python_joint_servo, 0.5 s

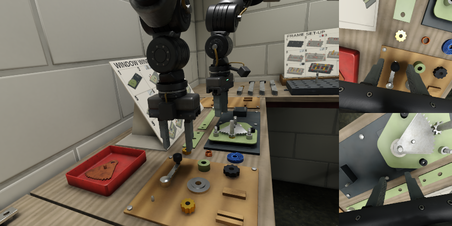R joints 104 2 -119 101 -60 9 9, 477 -43 925, 0 -1 -100, 3 100 -1, 40. L joints 100 29 -115 111 -68 1 92, 485 214 918, 0 0 -100, -98 -20 -1, 49. Torso joints 755. Base. Camera 236 549 1126, 59 -75 -29, -80 -59 -11
right.servo_j([1.822, 0.039, -2.075, 1.754, -1.048, 0.164, 0.155])
right.gripper.move(0.040)
left.servo_j([1.753, 0.506, -2.013, 1.931, -1.188, 0.023, 1.597])
left.gripper.move(0.049)
torso.move(0.755)
base.move(0.000, 0.000, 0.000)

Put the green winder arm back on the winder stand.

right.servo_j([1.843, 0.069, -2.231, 1.652, -0.913, 0.222, -0.920])
left.servo_j([1.719, 0.328, -1.973, 2.224, -1.203, -0.095, 2.050])
